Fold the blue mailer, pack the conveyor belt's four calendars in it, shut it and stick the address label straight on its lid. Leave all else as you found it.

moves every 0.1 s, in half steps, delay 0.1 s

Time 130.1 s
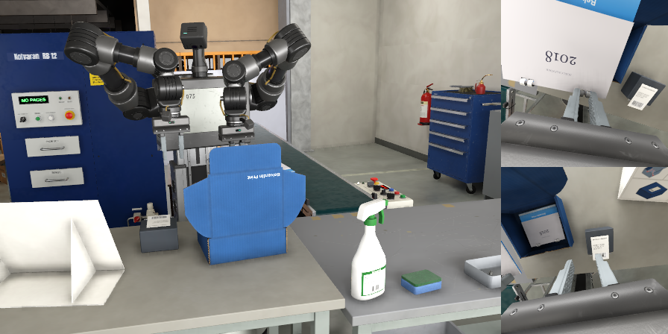C513 R437570590500600500404500473040e377481591 L485583609500600500405500470018e533485636

L440588478
L452592475503502501500
L465596472508502502500
L482600471515500505500
L500602472518498506500e492606475
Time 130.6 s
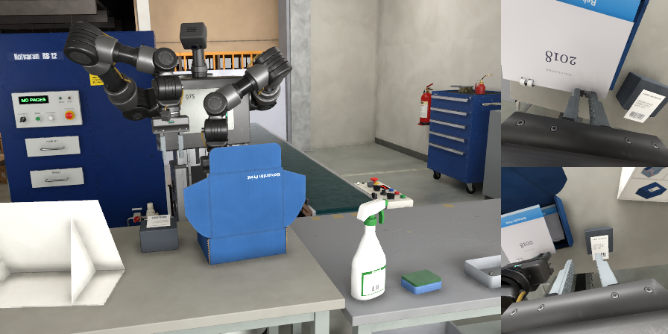C513 R436570590500600500404500473040e377481591 L470608604499600505404501473018e517505625

L507606481512498504500e502616480
L508598493e498600489
L504568500e501570495
L500532500497500499514e502536499
L502510499e503514498
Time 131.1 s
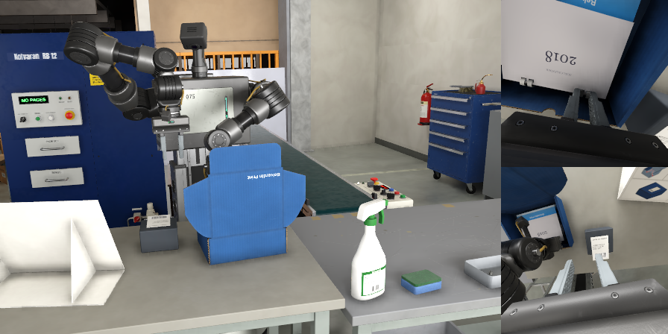C513 R436570590500600500404500473040e377481591 L470633600496599514404500472018e516530620

hold
hold
L503486501499500498500
L503440501491500496500
L504396502484500496508
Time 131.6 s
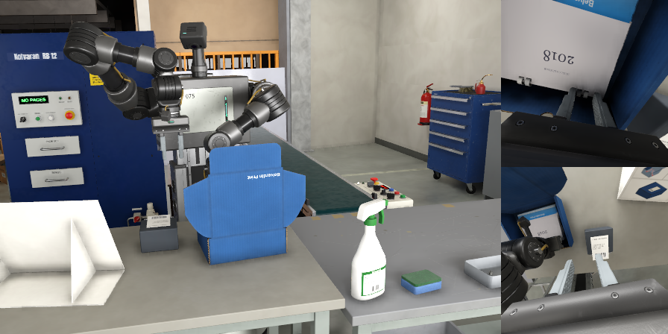C513 R436570590500600500404500473040e377481591 L470633600497599513404500472032e516531620

L519380507484500496500
L541384513486500497500
L568404520493500497500e570414530
L590420525
L600428530
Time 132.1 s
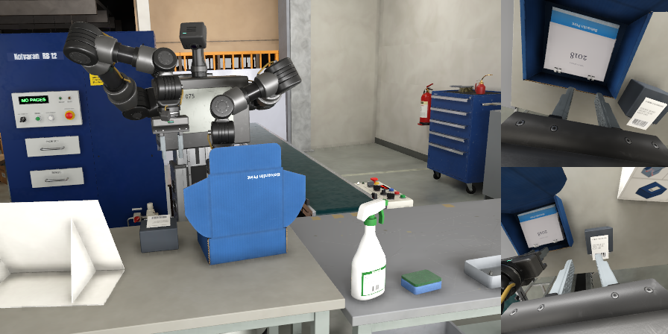C513 R436570590500600500404500473040e377481591 L478605602500600499404500472040e529508625

L603430531
L603430531
L603430531
L603430531e582448574
L602432529e576450580
